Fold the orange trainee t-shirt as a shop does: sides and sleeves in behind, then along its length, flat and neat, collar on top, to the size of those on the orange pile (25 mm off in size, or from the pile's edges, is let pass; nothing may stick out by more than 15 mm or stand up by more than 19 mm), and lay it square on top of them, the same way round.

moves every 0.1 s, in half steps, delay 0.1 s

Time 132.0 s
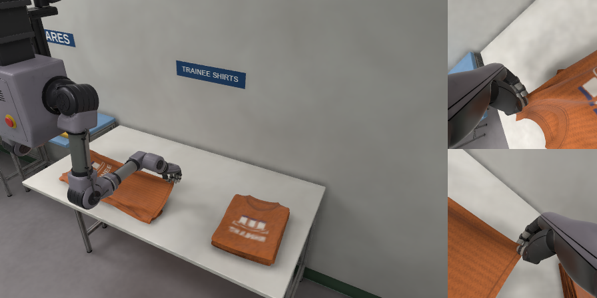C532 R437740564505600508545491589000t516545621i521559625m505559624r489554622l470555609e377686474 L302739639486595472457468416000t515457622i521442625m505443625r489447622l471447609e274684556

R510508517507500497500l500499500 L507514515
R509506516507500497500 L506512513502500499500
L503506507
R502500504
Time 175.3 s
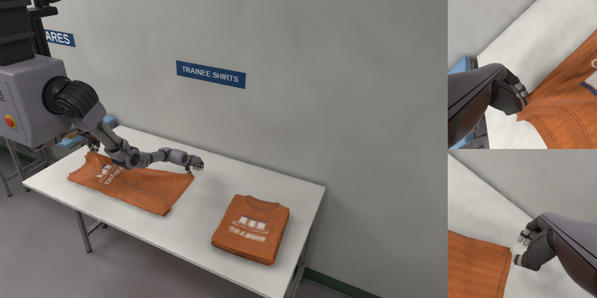C532 R459755608507599514545484588030t515525624i522569625m505569625r487569622l467570610e401678521 L310754648489597478456476414000t515457622i521442625m505443625r489447622l471447609e284683562

R484484470486500508500t500496500i500504500m500504500r500504500l499504500
R483490468485500507500t500498500i500501500m500502500r500501500l500501500
R482496471487500506500t500495500i500505500m500505500r500505500l499505500
R482500471490500507500t500499500i500501500m500501500r500501500l500501500
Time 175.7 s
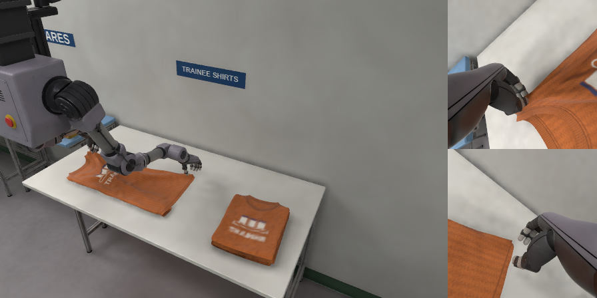C532 R455753601502600505546495589037t515521624i523573625m505573625r487573622l466573610e398681515 L310754648489597478456476414000t515457622i521442625m505443625r489447622l471447609e284683562

R487504475492500506500t500496500i500504500m500504500r500504500l499504500
R489506476t500498500i500501500m500501500r500501500l500501500
R491506484496500502500t500495500i500504500m500505500r500505500l499504500 L500500500
R492506486t500499500i500501500m500501500r500501500l500501500
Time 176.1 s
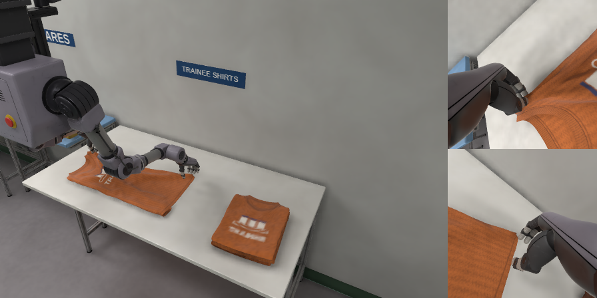C532 R452754596499600500546500589044t515518624i523576625m505576626r487576622l466577610e396682512 L310754648489597478456476414000t515457622i521442625m505443625r489447622l471447609e284683562

Rt500496500i500504500m500504500r500504500l499504500
R497500499t500494500i501506500m500506500r499506500l499506500
Rt500490500i501510500m500509500r499510500l498507500
Rt500489500i501511500m500511500r499511500l498509499
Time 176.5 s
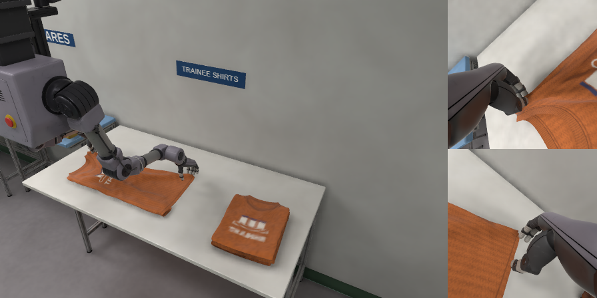C532 R452754595499600500546501589057t515511624i524583625m505583626r486583622l464584610e396682511 L310754648489597478456476414000t515457622i521442625m505443625r489447622l471447609e284683562

Rt500488500i501511500m500511500r499511500l498509498
Rt500490500i501510500m500510500r499510500l498509497
hold
Ri500503500
